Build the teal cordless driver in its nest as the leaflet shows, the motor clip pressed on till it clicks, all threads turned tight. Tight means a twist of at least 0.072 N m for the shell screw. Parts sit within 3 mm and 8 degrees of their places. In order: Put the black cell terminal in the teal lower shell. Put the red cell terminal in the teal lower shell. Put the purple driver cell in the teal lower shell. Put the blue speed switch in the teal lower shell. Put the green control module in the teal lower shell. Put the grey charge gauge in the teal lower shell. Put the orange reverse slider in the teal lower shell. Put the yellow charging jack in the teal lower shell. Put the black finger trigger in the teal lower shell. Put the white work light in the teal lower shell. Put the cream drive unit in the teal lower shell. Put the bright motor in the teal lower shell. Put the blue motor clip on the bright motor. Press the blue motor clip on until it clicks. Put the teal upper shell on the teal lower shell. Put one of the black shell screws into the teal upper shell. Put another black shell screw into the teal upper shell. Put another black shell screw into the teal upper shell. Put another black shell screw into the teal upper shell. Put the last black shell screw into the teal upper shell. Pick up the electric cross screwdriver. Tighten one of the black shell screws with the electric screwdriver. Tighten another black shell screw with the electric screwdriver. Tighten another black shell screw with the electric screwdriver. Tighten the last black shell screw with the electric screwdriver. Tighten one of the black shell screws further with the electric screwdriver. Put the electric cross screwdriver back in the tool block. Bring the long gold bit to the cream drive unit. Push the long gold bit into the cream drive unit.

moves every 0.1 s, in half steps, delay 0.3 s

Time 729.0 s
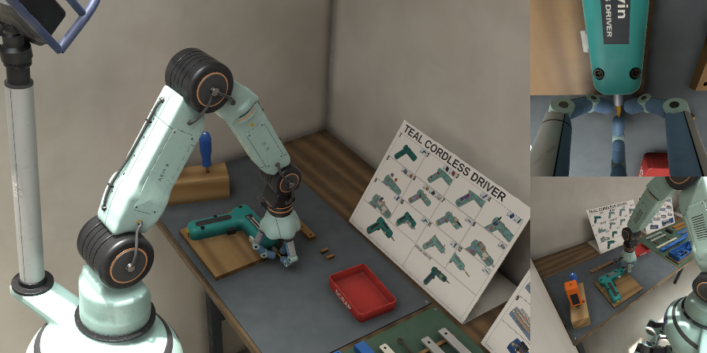C536 R509810588500600500600500502018t500483633i515509632m485509633e469673563

R499470498m499501500
R500472500
R500482500
hold
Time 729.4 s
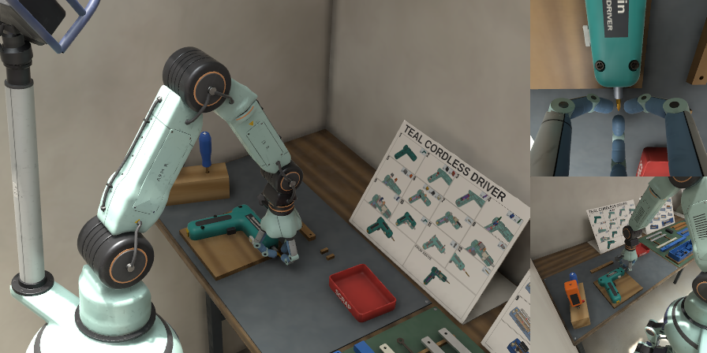C536 R510807587500600500600500501017t500483633i515509632m486508632e468672562

hold
hold
R503472497t500488500i510506500m490506500
R503442492t500482505i521512511m480512511
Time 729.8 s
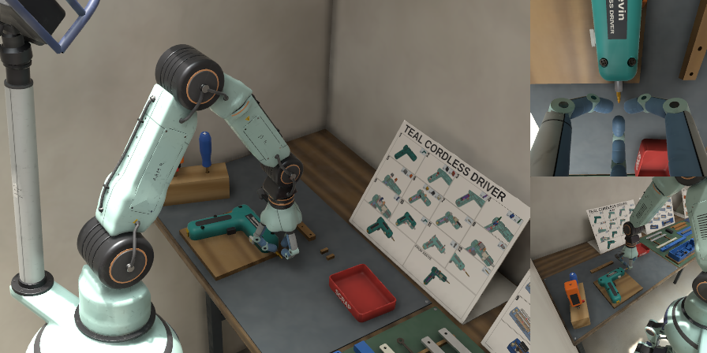C536 R510803586500600500600500502018t500483633i515509632m485509632e465670560

R505424490t500473512i529517514m471517514
R506422489t500475512m477513512
R505432490
R503444492
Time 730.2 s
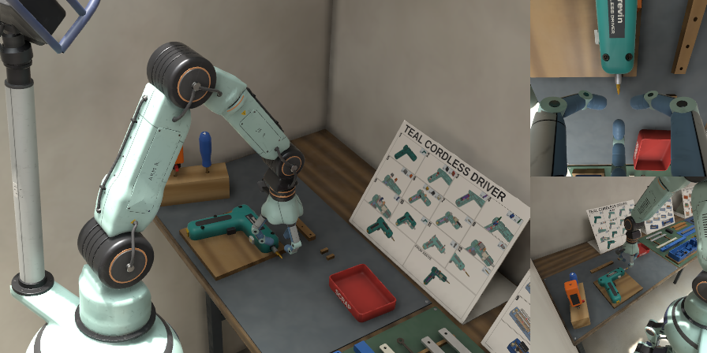C536 R511795585500600500600500501046t500470636i527516639m473516638e462667557

R504462494
R503476497t500498500i501500500
hold
hold
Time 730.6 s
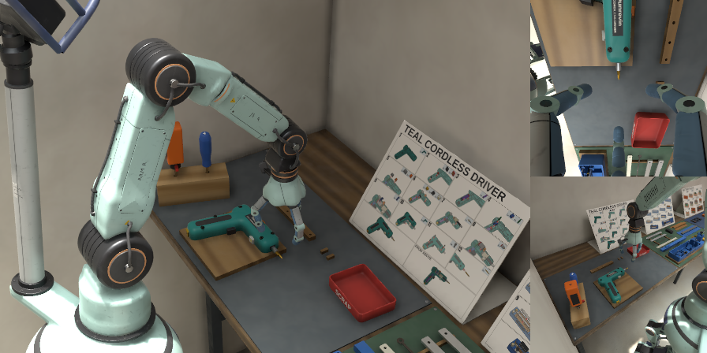C536 R512781584500600500600500501087t500449646i545526646m455526647e453662551

hold
R500500500
hold
hold
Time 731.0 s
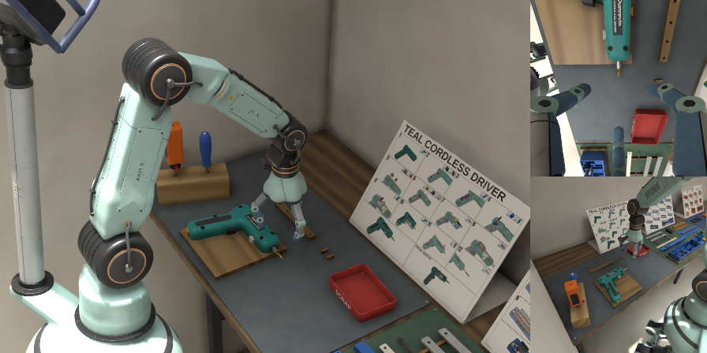C536 R512779583500600500600500501089t500448647i545526646m455526647e452661550

hold
hold
hold
hold
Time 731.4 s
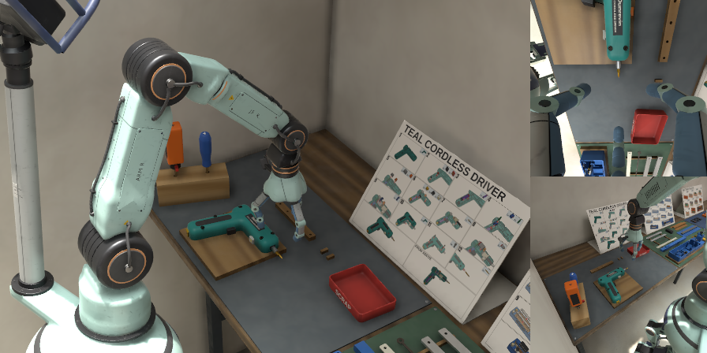C536 R512779583500600500600500501089t500447647i545526646m455526647e452661550

hold
hold
hold
hold
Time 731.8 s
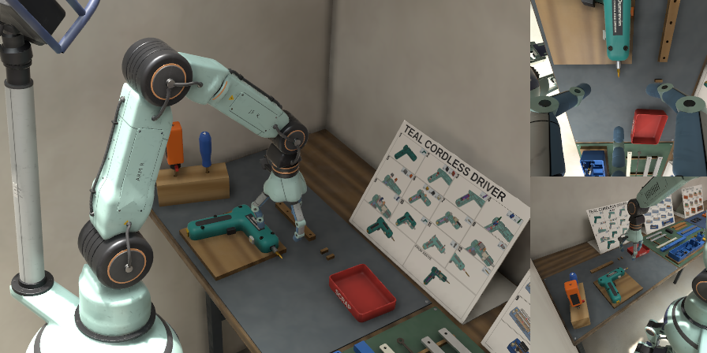C536 R512779583500600500600500501089t500447647i545526646m455526647e452661550

done
